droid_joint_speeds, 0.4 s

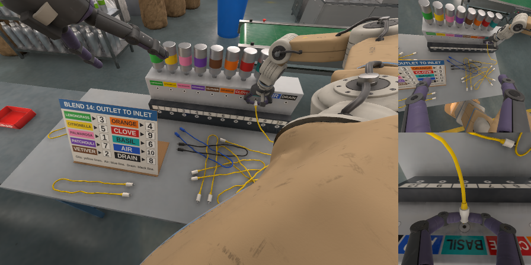R joints 64 89 -86 90 -59 -15 57, 290 -657 174, 16 -25 -96, 84 54 0, 10, tips 0 -14 129, 0 13 130. L joints 138 -10 -104 71 -36 41 -120, 365 -166 555, 11 -57 -82, -83 -51 25, 126, tips 0 75 146, 0 -74 147. Torso joints 663. Base. Head -45 52. Camera 67 -58 706, 43 -43 -79, -71 -71 0

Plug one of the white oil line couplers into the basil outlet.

[0.05, -0.12, 0.05, -0.33, -0.15, 0.17, -0.18, 1.00, 0.000, 0.000, 0.000, 0.000, 0.002, 0.001, 0.00, 0.00, 0.00, 0.01, 0.00, 0.00, 0.00, 0.00, 0.000, 0.000, 0.000, 0.000, 0.000, 0.000, 0.000, 0.000, 0.000, 0.000, 0.00, 0.00]
